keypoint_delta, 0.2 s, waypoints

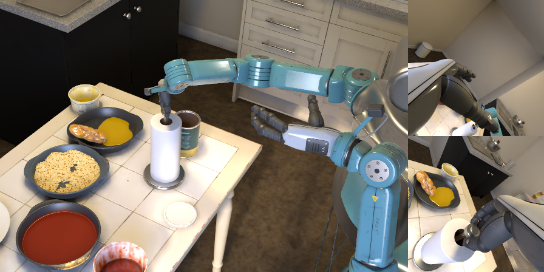R -54 1003 1331, 0 100 0, -21 0 98, 31, tips 15 23 125, 21 70 125, 4 68 125. L 199 614 844, -28 0 96, 95 -12 28, 96, tips 15 12 123, 21 -106 124, 4 -106 125. Camera 2040, 4 64 77, 100 -6 0

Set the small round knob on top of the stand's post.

R500500500521500499479500501t500495500i500504500m500506500 L500500500
